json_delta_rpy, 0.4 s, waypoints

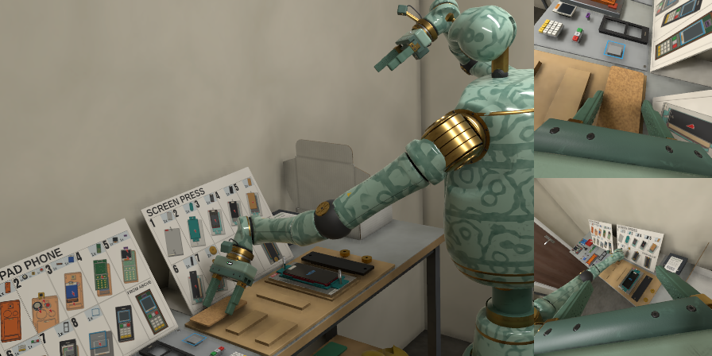R 369 -36 1406, 47 68 -56, 74 -65 -17, 110. L 551 491 885, -1 68 -73, 100 1 0, 67. Base. Camera -635 1601 1705, 64 -71 -29, -76 -64 -8

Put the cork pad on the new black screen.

{"right": {"position": {"x": -0.2, "y": 0.0, "z": 0.1}}, "left": {"position": {"x": -1.7, "y": -4.5, "z": 48.9}, "rotation": {"roll": -0.1, "pitch": -0.1, "yaw": -1.6}, "grip": 0.56}, "base": {"forward": 0.1, "left": -0.2, "turn_left": 0.0}}
